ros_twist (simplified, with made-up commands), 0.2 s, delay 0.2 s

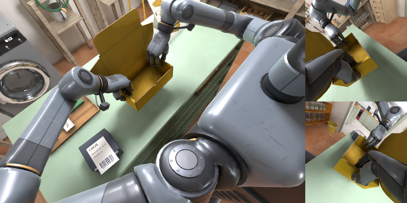R 426 -100 130, -1 -1 -100, 0 100 -1, 4, tips 17 35 123, 24 55 125, 6 56 125, -13 56 121. L 425 118 127, 1 0 -100, -1 100 0, 4, tips 17 -37 123, 24 -57 124, 6 -57 125, -14 -58 121. Base. Camera 100 252 646, 38 -31 -87, -74 -67 -8

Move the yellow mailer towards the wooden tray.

right_twist: {linear: {x: -0.003, y: 0.002, z: -0.111}, angular: {x: 0.00, y: 0.00, z: 0.00}}
right_gripper: {position: 0.000}
right_thumb: {thumb_x: -0.005, thumb_y: -0.016, thumb_z: 0.008}
right_index: {index_x: 0.000, index_y: 0.010, index_z: 0.005}
right_middle: {middle_x: 0.000, middle_y: 0.000, middle_z: 0.000}
right_ring: {ring_x: 0.000, ring_y: 0.000, ring_z: 0.000}
left_twist: {linear: {x: 0.001, y: 0.000, z: -0.105}, angular: {x: 0.00, y: 0.00, z: 0.00}}
left_gripper: {position: 0.000}
left_thumb: {thumb_x: -0.004, thumb_y: 0.013, thumb_z: 0.009}
left_index: {index_x: 0.000, index_y: -0.006, index_z: 0.002}
left_middle: {middle_x: 0.000, middle_y: 0.000, middle_z: 0.000}
left_ring: {ring_x: 0.000, ring_y: 0.000, ring_z: 0.000}
cmd_vel: {linear: {x: 0.000, y: 0.000}, angular: {z: 0.00}}
